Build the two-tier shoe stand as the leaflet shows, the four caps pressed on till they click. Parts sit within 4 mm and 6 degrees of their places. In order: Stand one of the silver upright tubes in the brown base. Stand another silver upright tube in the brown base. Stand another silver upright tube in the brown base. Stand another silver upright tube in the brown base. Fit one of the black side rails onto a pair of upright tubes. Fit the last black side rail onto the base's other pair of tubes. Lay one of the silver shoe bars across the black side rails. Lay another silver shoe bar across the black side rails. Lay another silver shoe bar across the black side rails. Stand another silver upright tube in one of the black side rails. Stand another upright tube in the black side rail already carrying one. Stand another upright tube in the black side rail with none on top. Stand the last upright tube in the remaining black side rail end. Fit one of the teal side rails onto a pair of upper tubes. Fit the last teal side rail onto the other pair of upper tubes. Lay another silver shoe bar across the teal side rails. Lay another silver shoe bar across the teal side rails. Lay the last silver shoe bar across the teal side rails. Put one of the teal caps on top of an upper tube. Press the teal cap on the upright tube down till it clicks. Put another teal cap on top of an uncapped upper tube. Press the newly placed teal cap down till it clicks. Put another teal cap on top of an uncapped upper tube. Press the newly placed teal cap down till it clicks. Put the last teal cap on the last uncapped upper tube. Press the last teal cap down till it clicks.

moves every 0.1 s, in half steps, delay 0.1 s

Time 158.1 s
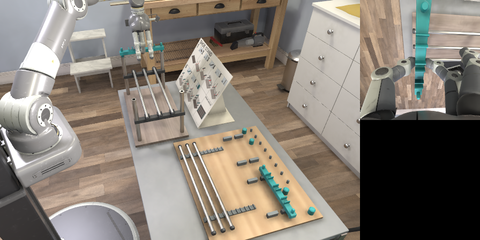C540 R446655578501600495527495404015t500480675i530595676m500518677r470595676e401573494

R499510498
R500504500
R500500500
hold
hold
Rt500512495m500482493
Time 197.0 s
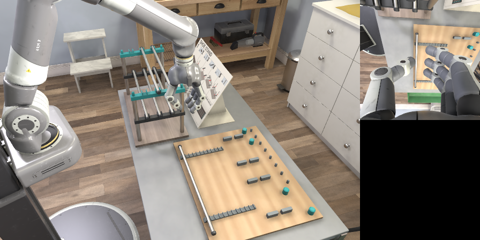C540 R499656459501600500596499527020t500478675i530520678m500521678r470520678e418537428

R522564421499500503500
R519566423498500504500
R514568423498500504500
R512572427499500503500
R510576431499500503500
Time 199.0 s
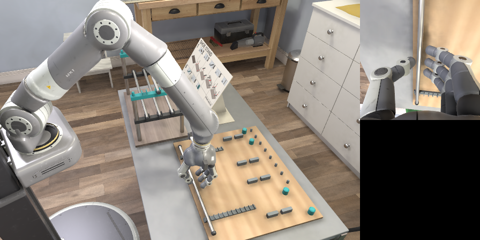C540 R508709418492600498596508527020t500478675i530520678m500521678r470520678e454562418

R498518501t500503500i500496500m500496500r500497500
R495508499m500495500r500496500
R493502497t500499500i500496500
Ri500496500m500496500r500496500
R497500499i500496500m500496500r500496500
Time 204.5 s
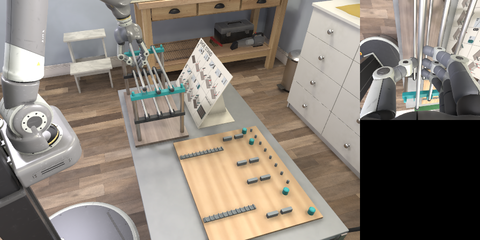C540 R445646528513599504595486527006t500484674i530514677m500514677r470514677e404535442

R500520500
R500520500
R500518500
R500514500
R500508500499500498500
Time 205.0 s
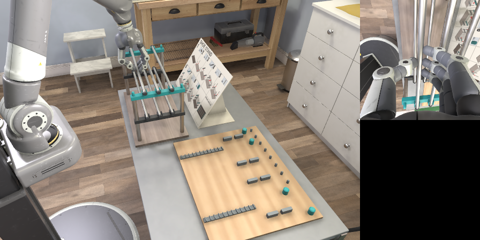C540 R445651529513599504595487527007t500484674i530514677m500514677r470514677e406536444

R500504500
R500500500500500500500
hold
R500500500
Rt500514494i500491496m500491496r500491496
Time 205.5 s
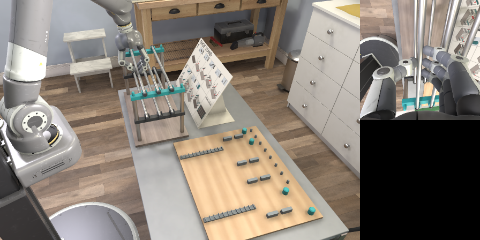C540 R445652529513599504595486527007t500484674i530514677m500514677r470514677e406537445

Rt500505498i500497499m500497499r500497499
R500498500t500499500i500501500m500501500r500501500
Rt500498500i500502500m500502500r500502500
Rt500498500i500503500m500503500r500503500
Rt500498500
R500498500
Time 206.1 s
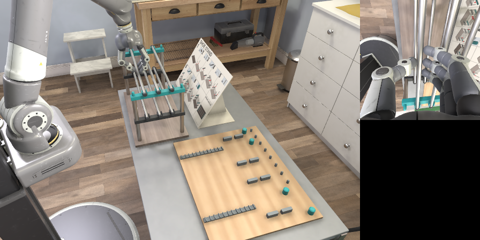C540 R445652529513599504595486527011t500481674i530516677m500516677r470516677e406537445

R500486500i500502500m500503500r500502500
R499472498t500498501i500503501r500503501
R501466497t500498501m500503500
R502470499t500497502m500502501r500502501
R500484500t500498501i500502500
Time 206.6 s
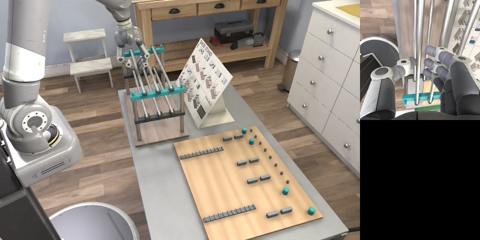C540 R445647529513599504595486527017t500479675i530519678m500520677r470519678e404535443

Rr500501500
Rt500499500i500501500
Rr500501500
Rt500499500i500501500m500501500r500501500
Rt500490504i500514504m500510503r500515504
Rt500467507i500547505m500532506r500547505
Rt500444504i500578494m500554503r500578494
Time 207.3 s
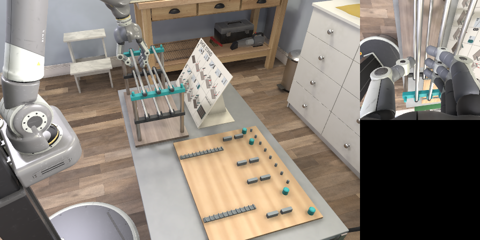C540 R445645529513599504595486527024t500476676i530524679m500523679r470524679e404535442

Rt500444498i500584478m500556497r500584478
Rt500457493i500559474m500540493r500559474
hold
Rt500488496i500511491r500512490
Rt500494498m500503499
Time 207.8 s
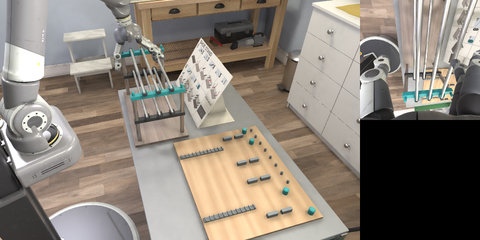C540 R445645529513599504595486527151t500413678i530618663m500587679r470619661e404535442

R502498499t500501499m500496500
R513490494t500511499m500487500
R527480486
R553474472t500510499m500489499
R579476461t500508500m500489500
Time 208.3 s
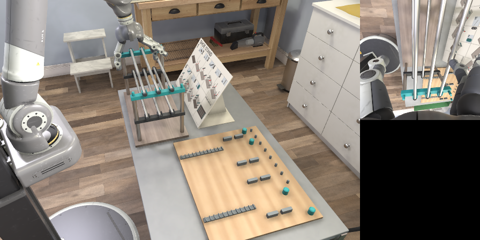C540 R448643527513599504595486527138t500417676i530624658m500578678r470624657e404535441

R592482456t500508500m500488500
R596486453t500507500m500487500
R596490453t500507500m500488500
R596494453500496500500t500507500m500488500
R597498452497490499500t500508499m500488500
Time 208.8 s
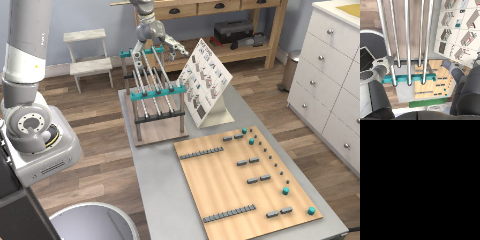C540 R472638516513599504595487527110t500428676i530624658m500561678r470624657e409535438

R596500453496486498500t500509499m500488500
R594502454495478499500t500509500m500488500
R596504453495472499500t500510500m500488500
R597506455493468497500t500510500m500488500e555524490
R596508453493466497500t500510500m500488500
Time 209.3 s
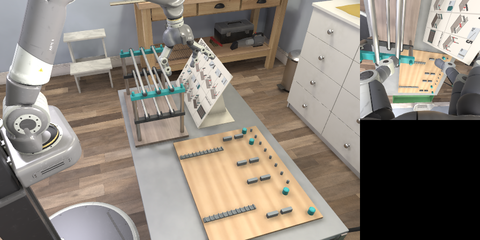C540 R499638503512599503589488544081t500439676i530624658m500543678r470624657e421540437

R596512453495466496500t500510500m500488500
R594514454494466494500t500512500m500489500
R594516454494466494500t500512500m500495500
R592518456494466494500t500512500m500496500
R593522453494466494500t500512500
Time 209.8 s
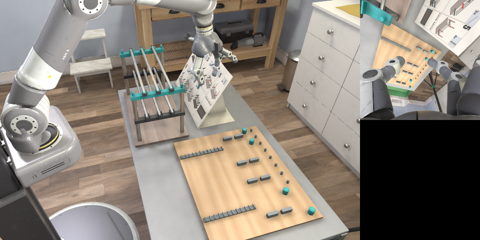C540 R526641491515599501570489571050t500454676i530624658m500527678r470624657e437549435

R592526456494466494500t500512500
R590534459496464493500t500505500
R589544465496464493500t500506498i500499500m500490497r500498502
R579558476496466493500t500503500i500501499m500500501r500501500
R569574486497466490500t500505500m500502500
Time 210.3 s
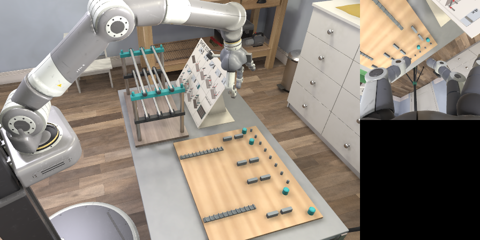C540 R551650480518598502541490591034t500467676i530623658m500524678r470624657e453563432

R554586500497464490500m500505501
R541594513498464492500t500505499i500502498m500492497r500498502
R528600523499464491500t500501500i500503497m500501500r500501499
R519602528498464489500
R511600533499464491500i500504496e524552497
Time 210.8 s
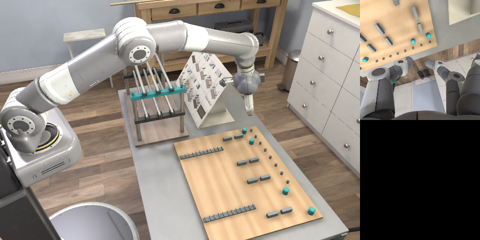C540 R565674480523597506508492599025t500473675i530622660m500521676r470623659e465580432

R505598539499466491500r500502498e524554497
R502594538502470492500i500504496e522552501
R499584536502472492500i500503497
R496562528501480495500
R495540519501488497500
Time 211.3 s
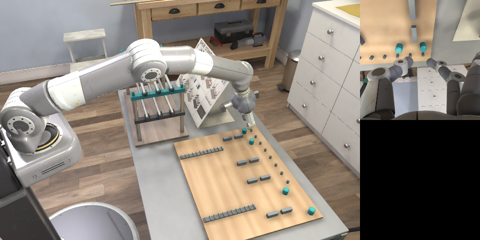C540 R567700489527595513477493597030t500472676i530621660m500525678r470623659e471595433

R499516510
Ri500503497
hold
R498500501
R498502501i500503497
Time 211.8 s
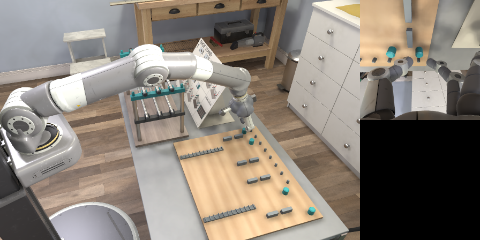C540 R567705492527595515472493596030t500472676i530620661m500525678r470623659e472598434

R498510501499500498500
R498520501i500503497
R498530501i500503497
R500532500t500503500i500506494m500497500r500502498
R500526500t500504500m500496500
